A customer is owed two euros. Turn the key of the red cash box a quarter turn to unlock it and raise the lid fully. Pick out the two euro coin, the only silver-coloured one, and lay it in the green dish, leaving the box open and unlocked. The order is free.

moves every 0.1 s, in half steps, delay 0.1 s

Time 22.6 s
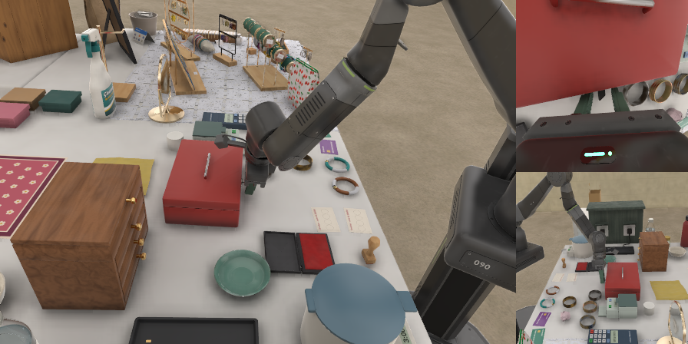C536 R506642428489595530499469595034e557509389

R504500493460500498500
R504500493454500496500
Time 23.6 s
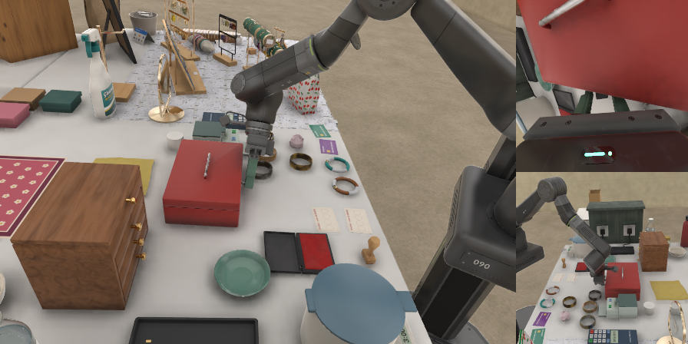C536 R506641425490582443499557582034e560521419

hold
hold
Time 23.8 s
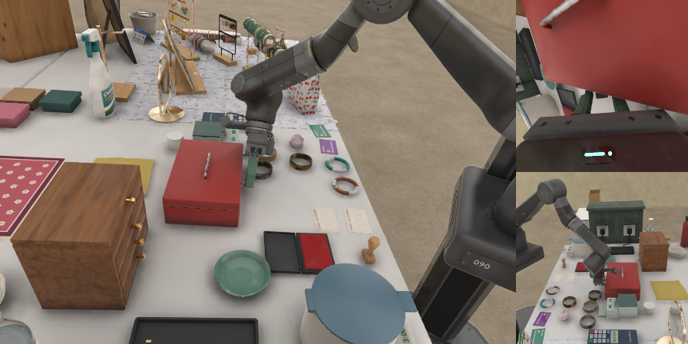C536 R506641425490579440499560580034e560523421

R502500497
hold
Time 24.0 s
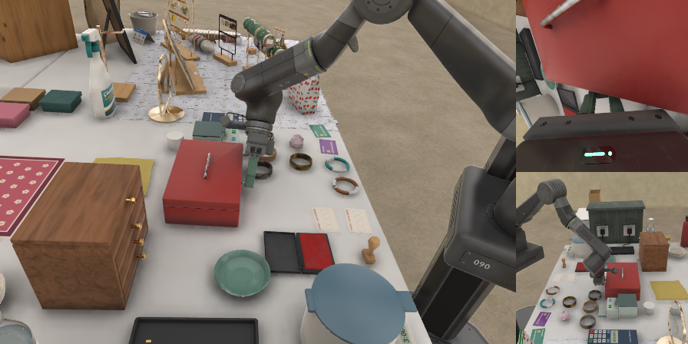C536 R506641425490579440499560580022e560523421

hold
R501500498507500500500
R501500498516500500500
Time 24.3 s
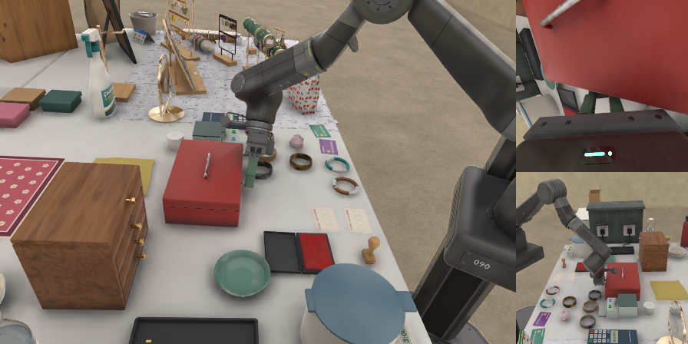C536 R506641425490580440499560580022e560523421

R500502500528500500500
R502502501537500500500
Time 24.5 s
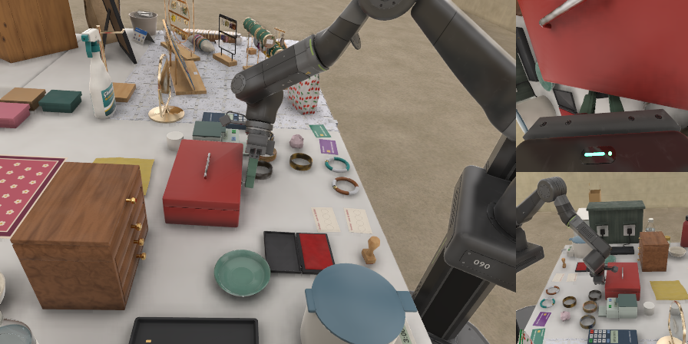C536 R506641425490584447499554584022e560521419

R502502501544500500500
R501502503548498500500
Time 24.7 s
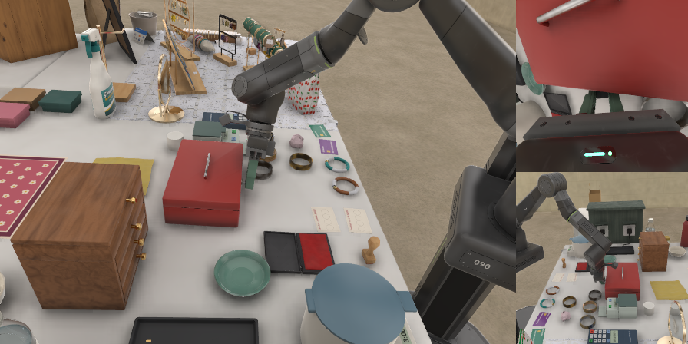C536 R506641426490591460499540591022e560517415

R502502504548498500500
R502502504548498500500
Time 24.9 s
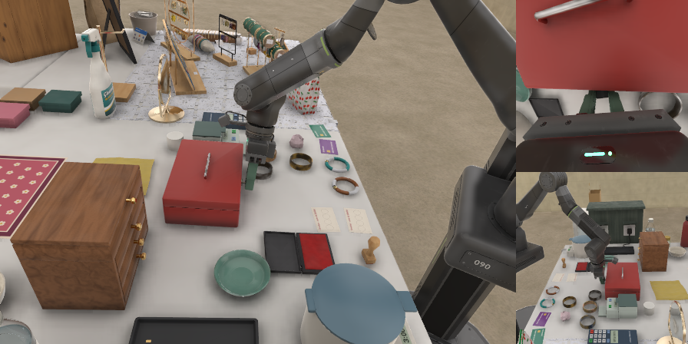C536 R506641426490597477500523597022e560512408

R502502504546498501500
R502502501541498501500
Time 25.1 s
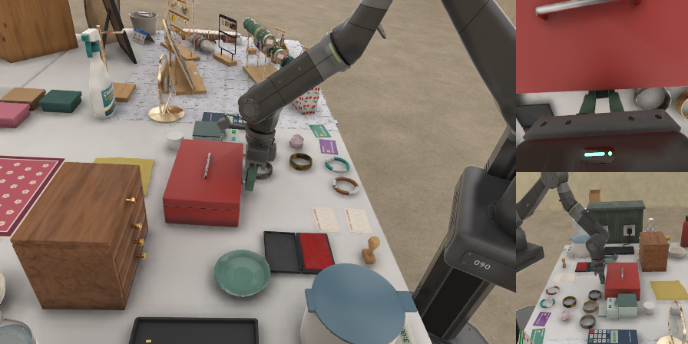C536 R506641427490599495500505600022e560509401

R500500500532498500500
R501500498521496500500
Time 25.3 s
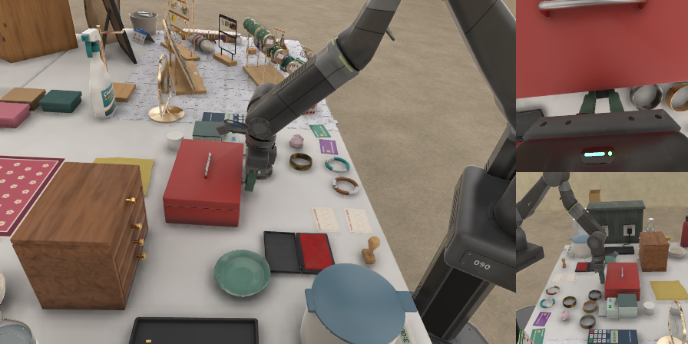C536 R506641427490599509500491600021e560508396

hold
hold
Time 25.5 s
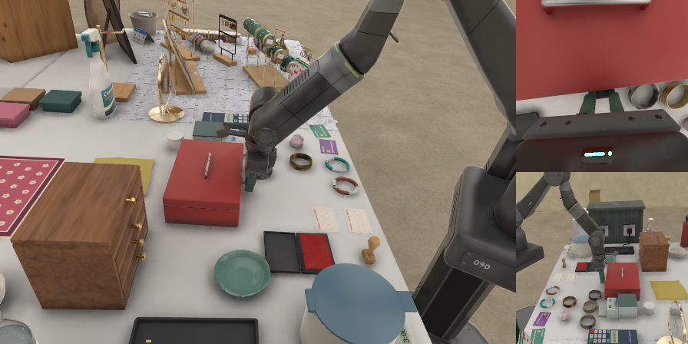C536 R506641427490598514500486599022e559508394

R501500498504498500500
hold
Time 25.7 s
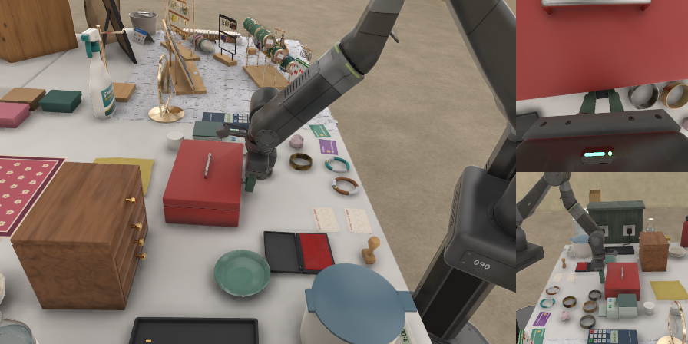C536 R506641427489598514500486599022e559508393

hold
R500500500502498501512
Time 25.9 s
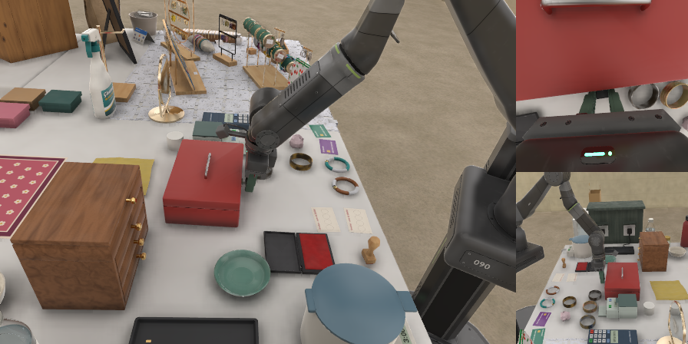C536 R506641427489598515500485599022e559508393

hold
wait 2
R501500498
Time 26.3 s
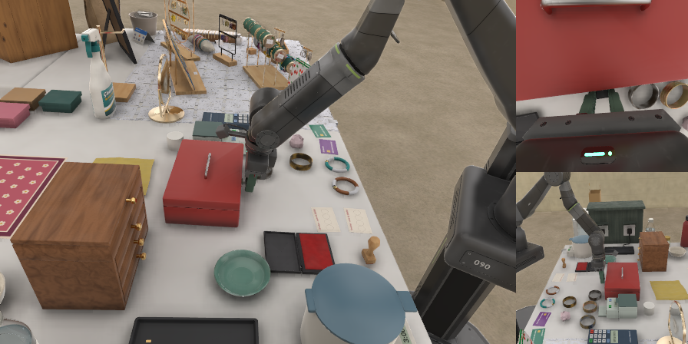C536 R506641427489598515500485599022e559508393

hold
R503496499
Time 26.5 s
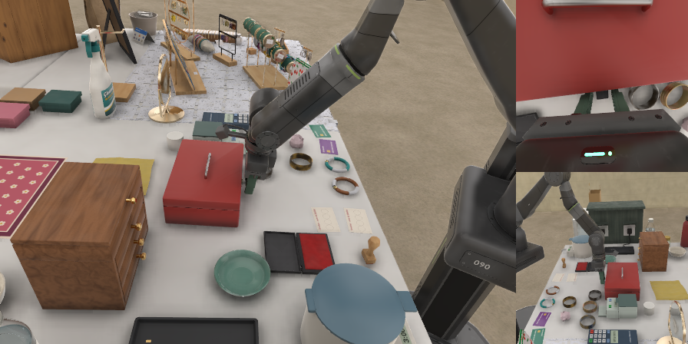C536 R506642427489598515499485599034e559508393

R505488496496504502500
R507478495490508506500
